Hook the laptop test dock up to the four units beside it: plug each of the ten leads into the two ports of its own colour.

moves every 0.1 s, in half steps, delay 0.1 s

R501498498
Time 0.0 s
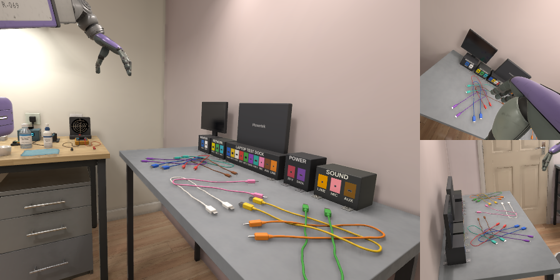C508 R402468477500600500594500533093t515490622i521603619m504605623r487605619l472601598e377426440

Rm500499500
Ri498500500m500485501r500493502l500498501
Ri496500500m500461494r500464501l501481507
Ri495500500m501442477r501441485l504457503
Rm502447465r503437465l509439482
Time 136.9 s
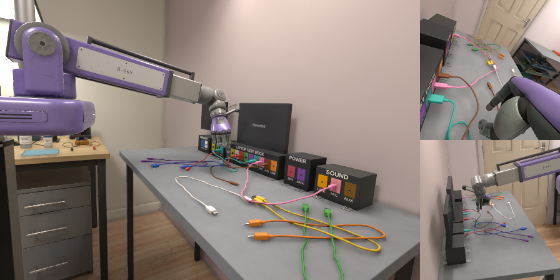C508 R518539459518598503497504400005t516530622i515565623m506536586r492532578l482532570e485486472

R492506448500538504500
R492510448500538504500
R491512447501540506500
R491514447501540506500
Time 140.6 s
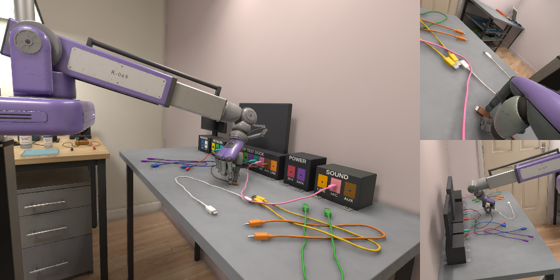C508 R520558425509599495433503426000t515536623i516561622m506536587r492532578l482532570e509501443

Rt501512495i501489497m500498496r500499496l502499496
Rm500498496
Rt501512495i501489497m500498496r500499496l502499496
Rm500498496r500499496l501499496
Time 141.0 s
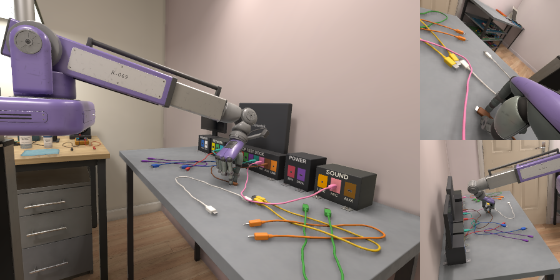C508 R520558425509599495433502426000t515537622i516560622m506535583r492531575l483531567e509501443

Rm501499496r500499496l501499496
Ri502489497m501499496r500499496l501499496
Rm501499496r500499496l501500496
Rm500499496r500499496l501500497
R500496496m500499496r500499496l500500497
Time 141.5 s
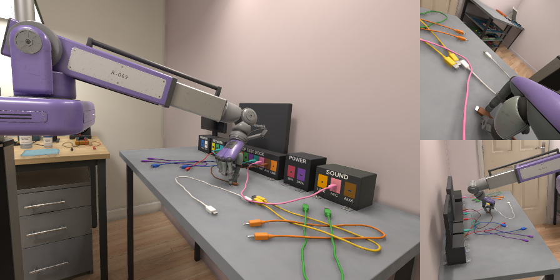C508 R520558425509599495433502426000t515538621i516560622m507533578r492529570l484530561e509501444

R504484490m500499496r500499496
R514472478498500499500t502512496m500499496r500500496l500501498
R526468462499498497500
R540468440499498497500m500500497r499500497
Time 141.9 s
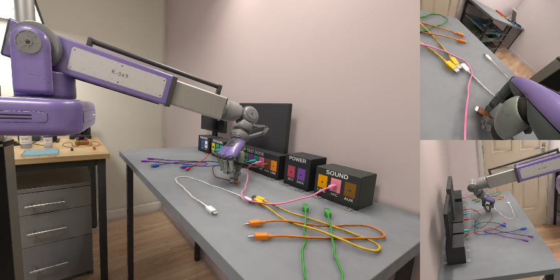C508 R522555423509599495433502426000t515538621i516560622m507532573r492528566l483530558e509499442

R553470420499498497500
R562474412498498496500
R567478412498496496500
R571482412498492496500
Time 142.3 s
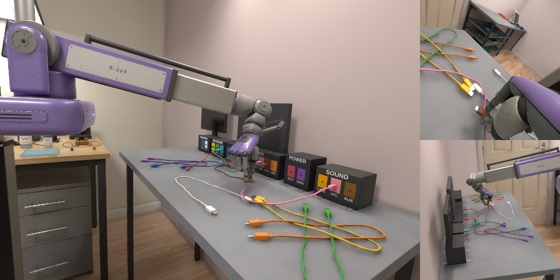C508 R532550409511599495434503425000t515538622i516560622m507532571r492529564l483531556e518494430

R575486415499490497500
R576490416498490499500
R580490418498490499500
R583492420499486497500
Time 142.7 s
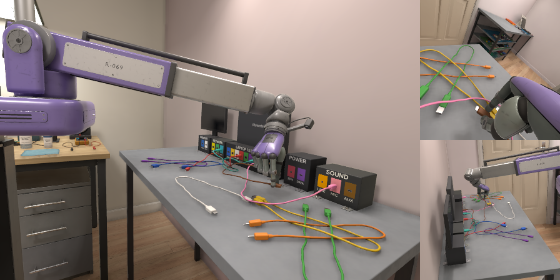C508 R547547391512599495439503421000t515538622i516560622m507532571r492529564l483531556e530492416

R584492423499480497500
R579492434499472497500
R566492451499466497500
R549492471498460496500
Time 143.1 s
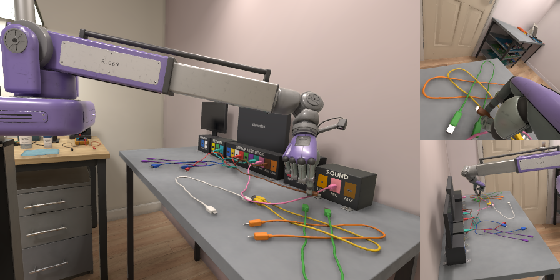C508 R563546376513599497449504414000t515538622i516560622m507532571r492529564l483531556e543491404

R530490493498458496500
R515490510498458496500
R506490518499460497500
R502492520499460497500
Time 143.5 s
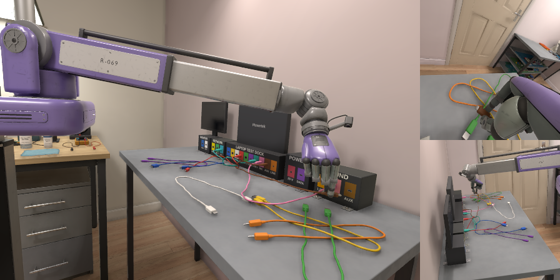C508 R571544373515599500475503403000t516538622i516560622m507532571r492529564l483531556e542490402

R501492522499460497500
R501492522501460498500
R501490522501460498500
R503490521501460498500
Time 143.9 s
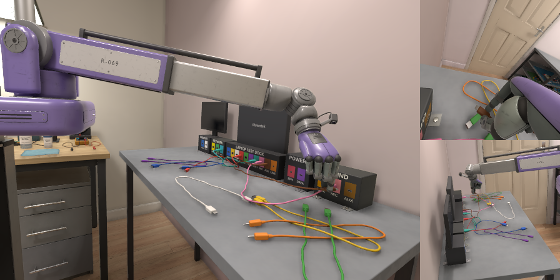C508 R572543378515599504503503400000t516538622i516560622m507532571r492529564l483531556e535489404

R503490521499460497500
R505492522499462497500
R507494526501462498500
R519498531501464498500
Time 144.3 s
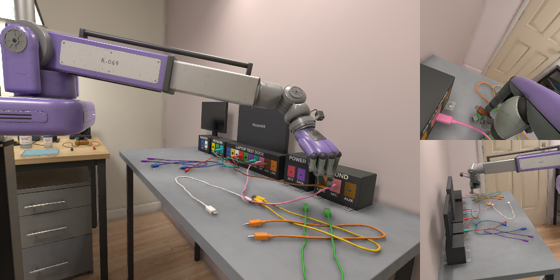C508 R573541383514599508530503405000t516538622i516560622m507532571r492529564l483531556e529488404

R533502535501468498500
R542506535501478498500
R540510530501488498500
R528508520
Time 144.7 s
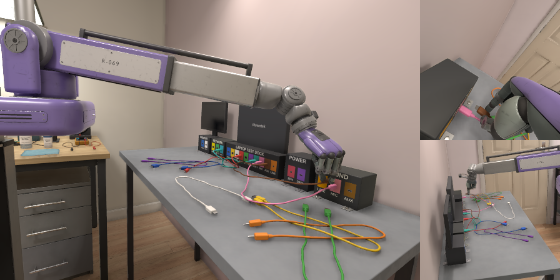C508 R579542389513599511550503414000t516538622i516560622m507532571r492528564l483531556e530488406

R513502510
hold
R498498499
hold
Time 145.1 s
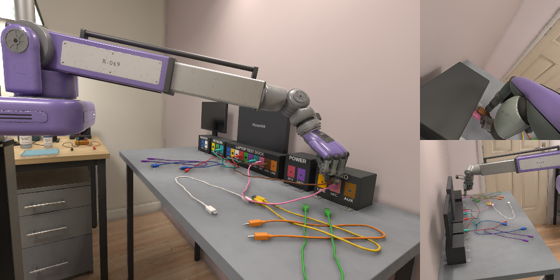C508 R583543392513599512552503415000t516538622i516560622m507532571r492528564l483531556e534489408

Rt501510496m500501499
R498502499t501509497i501491498
R498506499t501508498i501492498
R498508499t500507498i500493498m500500501r500501499l501500502
R498506499t500507498m500500502
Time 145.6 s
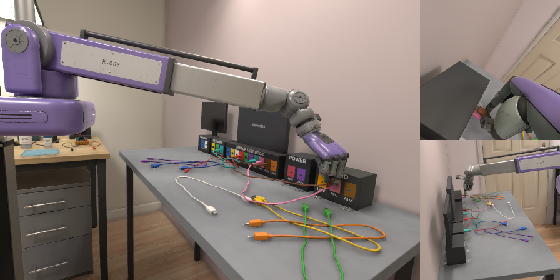C508 R583544392513598512552503415000t516537622i516560622m507533570r492528564l483531556e534490408

R498506499t500507498i501495499m500500503r500501500l501500503
R498506499t500506498m500500503r500500501l501500503
R498506499m500500503l501500504
Rr500500501
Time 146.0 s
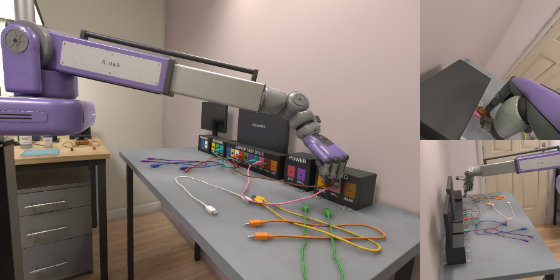C508 R583545392513598512552503415000t516537622i516561622m507533572r492529566l483531558e534491408

Rm500501502
hold
Rm500500502r499500500l500500502
R497498498t500510497i501491498
R492488495t500515494i502486496m500500499r500500498l501500500
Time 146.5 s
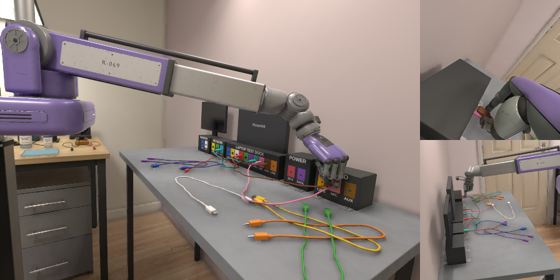C508 R583545392513598512552503415000t516537622i516560622m507533575r492529568l483531560e534492408

R485486483t500516494i502485496m500500496r500500496l501500498
R479490466t501517493i503485495m500499496
R484500454m500499496r500500496l500500498
R495506452
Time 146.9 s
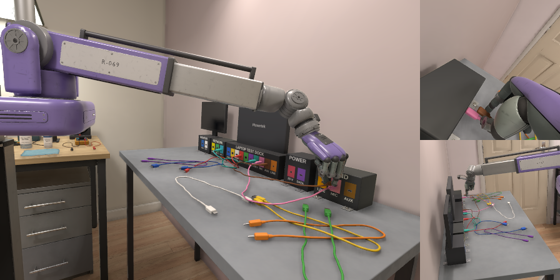C508 R580544389513598512552503415000t515537622i516560622m507533573r492529567l483531559e531490405

R505506458
R506504468
R504502479
R502500489
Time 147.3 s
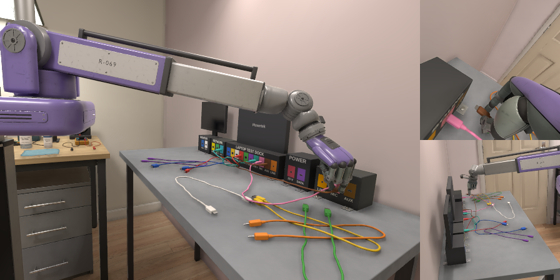C508 R580545381513598512552503415000t516537622i517560622m507532571r492529565l483531557e531491398

hold
hold
hold
hold
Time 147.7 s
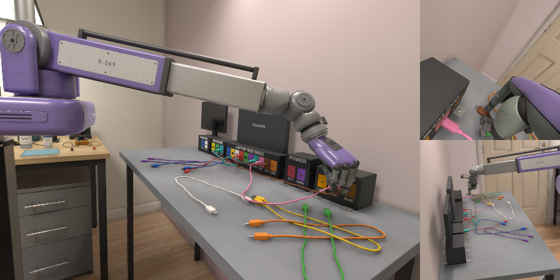C508 R580546379513598512552503415000t516537622i517560622m507532571r492529565l483531557e532491397

hold
R497498501
hold
hold
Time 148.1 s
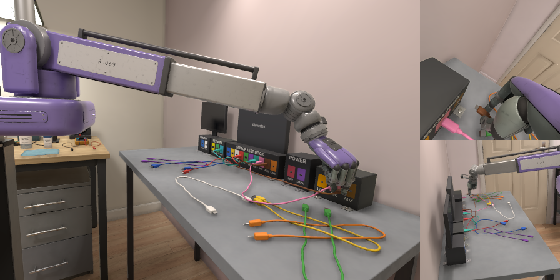C508 R580546379513598512552503415000t516537622i517560622m507532571r492529565l483531557e532491397

hold
hold
hold
hold
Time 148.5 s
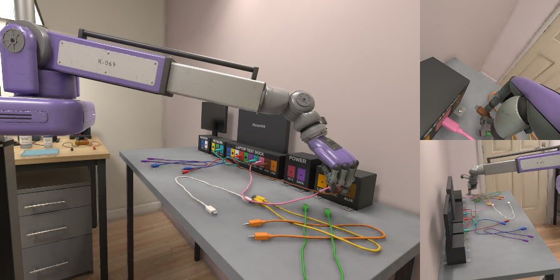C508 R580546379513598512552503415000t516537622i517560622m507532571r492529565l483531557e532491397

R513504510496496500500
R525508520491492499500
R530508524489490498500
R524506518489492498500
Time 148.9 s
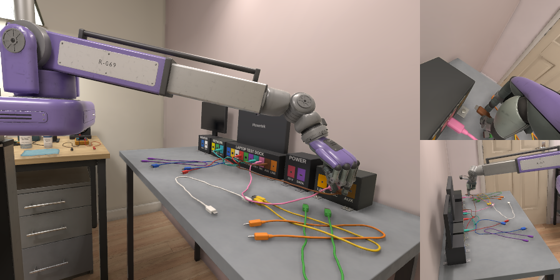C508 R583547381513599509554501416000t516537622i517560622m507532571r492529565l483531557e534493399

R517504511
R510500506498498499500
R505498503
R503498502
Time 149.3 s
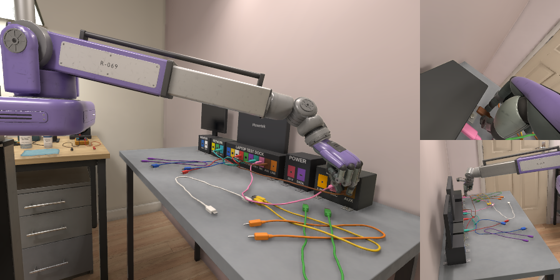C508 R587548384513599505557497418000t516537622i517560622m507532571r492529565l483531557e537495403

R503498502
R503498502
R503498502
Rt503517493m500500499r500500498l501500500
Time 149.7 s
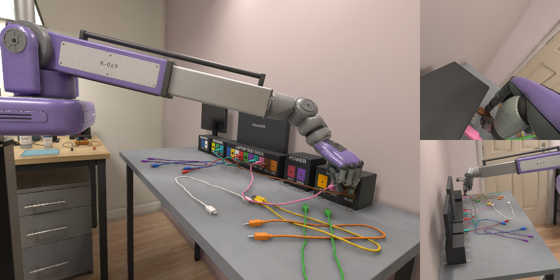C508 R588548384513599505557497418000t515538622i517560622m507532571r492529565l483531557e538495403

hold
hold
Rt505525489i503477492m500500501
Rt506531484i504471488
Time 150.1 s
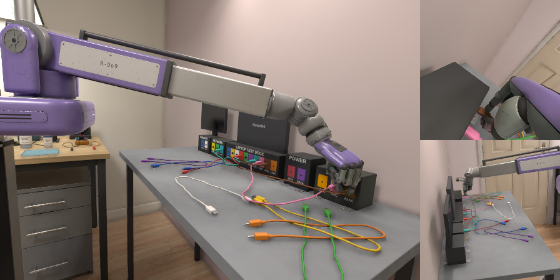C508 R588548384513599505557497418000t515538622i517560622m507532570r492529564l483531557e538495403

R504500505t506531483i505470487m500501500
R506500506498502499500m500500499
R508500510498504499500
R510500511501504498500
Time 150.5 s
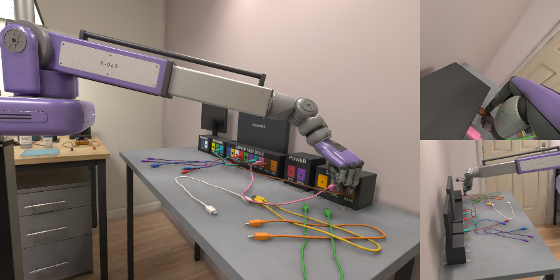C508 R588548385513599504557496418000t514538622i516559622m507533570r492529564l483531557e538495404

R511500512501504498500
R511500512
hold
R508502510t511529484
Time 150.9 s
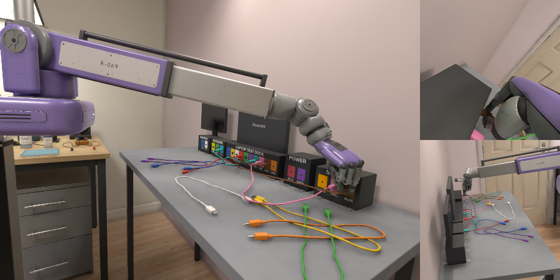C508 R589547385514599504554496416000t511540621i516560622m507532570r492529564l483531557e540495405

hold
hold
R505500508500500500500
hold
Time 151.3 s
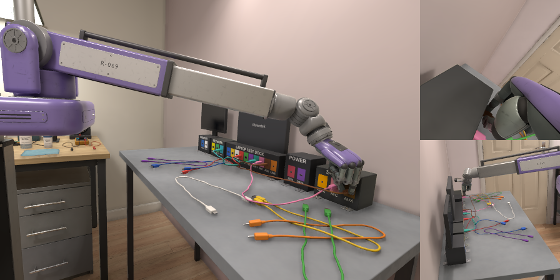C508 R589548386514599504554496416000t513539621i516560622m507532570r492529564l483531557e540495406

hold
hold
R501500503t510525487i505474490
R498500499t510522490i504477492
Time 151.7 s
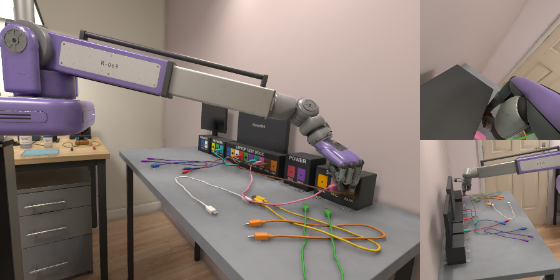C508 R589548386514599503553496415000t513539621i516560622m507532570r492529564l483531557e540495406

R495500497t509520491i503480493
R492500495t508518492i503482494
Rt507517493i503483495
Rt505516493i502484495
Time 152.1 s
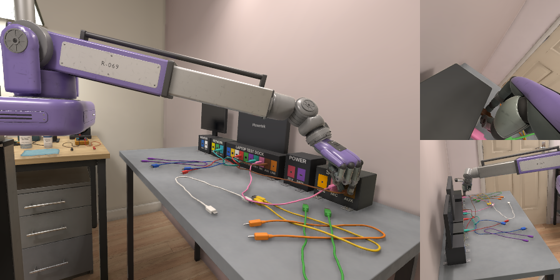C508 R589548386514599504554496416000t517538622i516560622m507532570r492529564l483531557e539495405

Ri502485496
Rt504516494
Rt503515494i502486496
R497500498i502487496
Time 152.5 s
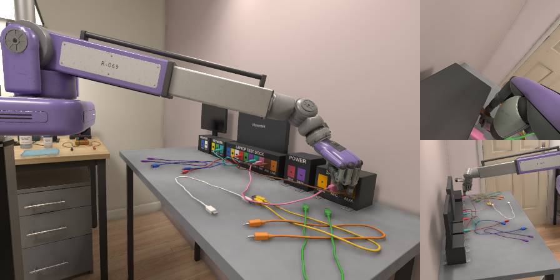C508 R588548385514599504554496416000t517538622i516560622m507532570r492529564l483531557e539495405

R495500497
hold
hold
hold
R498498499t501511496i501490498
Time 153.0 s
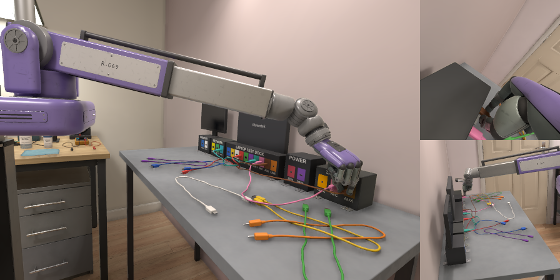C508 R588548385514599504554496416000t518538622i516560622m507532570r492529564l483531557e538495405

R501498498t500504499i500497499r500500499
R503498499t500499500i500501500r501500500
R503498499r499500500
R502498501t501500499i500501500r499500500
R500494500t501500499i500501500r499500500
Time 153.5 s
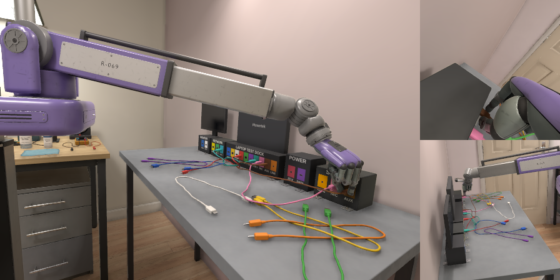C508 R589548385514599504554496416000t517535623i516561622m507532570r493529565l483531557e539495405

R490474494t501498499i500503500
R473454486500498500500t501498500
R445452487501484498500t500498500
R423464495503468499500t497497500i499504501m499504517r499502513l499502514
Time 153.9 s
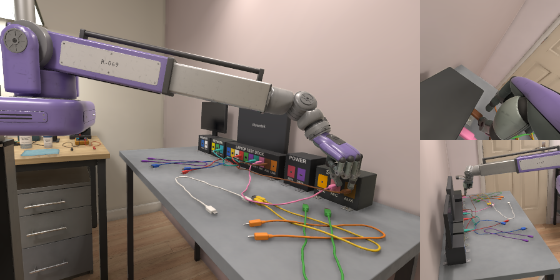C508 R586542384514599504555496417000t518533622i516563622m507532570r492529565l483531557e537491404

R420480511503454499500i499503501
R433490529502446501500
R442496537502444501500t499502499
R447500540503444499500t499500500i500498500
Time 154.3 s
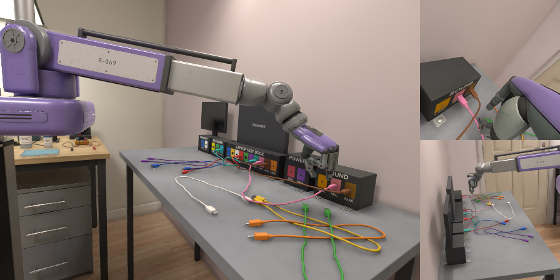C508 R571539387512599509579497439006t515531622i515567623m506536586r491531578l482532570e518487399

R448500541503444499500
R448500541502444501500
R448500541503442502500
R447502543503442502500
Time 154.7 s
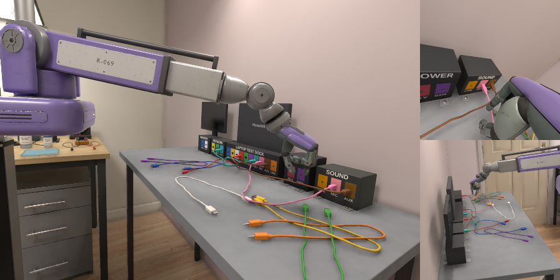C508 R560539396507599514596497473005t515531622i515565623m506536587r491531578l482532570e505486396

R447500543503442502500
R449500544503442502500
R449500544503442502500
R449502544503442502500
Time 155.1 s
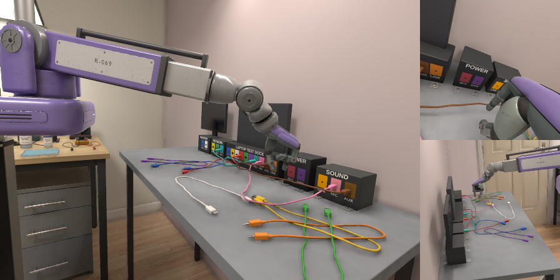C508 R549539405500599516599498513005t515531622i515565623m506536587r491531578l482532570e499486393

R449500544503442502500
R449500544502442504500
R449500544501442503500
R449502544501442503500
